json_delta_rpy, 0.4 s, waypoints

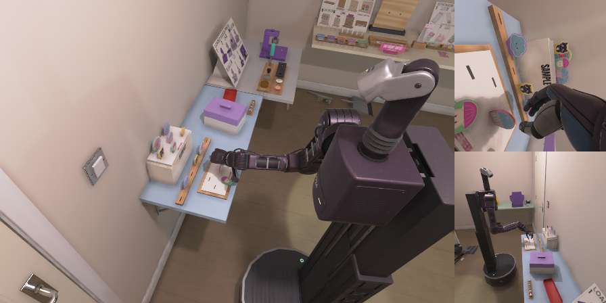R 428 -348 85, 0 -62 -79, 99 -9 7, 16, tips 12 25 105, 20 54 105, 5 54 105, -8 33 55, -18 33 49. Base. Camera 357 442 1019, 3 -67 -74, -100 -9 4

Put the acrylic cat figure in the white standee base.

{"arm": {"position": {"x": 77.6, "y": -18.5, "z": 10.6}, "rotation": {"roll": 1.7, "pitch": 0.2, "yaw": 0.2}, "grip": 0.21, "thumb": {"thumb_x": 0.0, "thumb_y": 0.1, "thumb_z": 0.0}, "index": {"index_x": -0.1, "index_y": 0.3, "index_z": 0.0}, "middle": {"middle_x": 0.0, "middle_y": 0.4, "middle_z": 0.1}, "ring": {"ring_x": 0.0, "ring_y": 0.1, "ring_z": -0.6}, "little": {"little_x": 0.5, "little_y": -0.3, "little_z": 1.1}}, "base": {"forward": 0.0, "left": -0.2, "turn_left": 0.0}}
